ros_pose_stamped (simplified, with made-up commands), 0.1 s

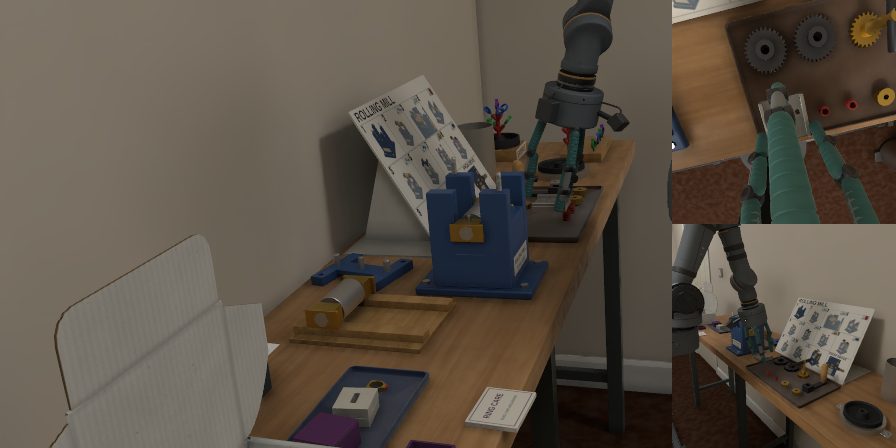R 373 -144 73, 25 -1 -97, 48 -87 13, 68. Base. Camera 82 1393 511, 41 -87 -28, -91 -39 -12
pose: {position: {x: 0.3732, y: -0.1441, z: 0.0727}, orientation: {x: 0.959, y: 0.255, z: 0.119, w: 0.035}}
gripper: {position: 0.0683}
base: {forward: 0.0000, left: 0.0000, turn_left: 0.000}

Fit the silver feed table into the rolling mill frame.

pose: {position: {x: 0.3725, y: -0.1370, z: 0.1117}, orientation: {x: 0.959, y: 0.256, z: 0.119, w: 0.031}}
gripper: {position: 0.0591}
base: {forward: 0.0001, left: 0.0000, turn_left: 0.000}
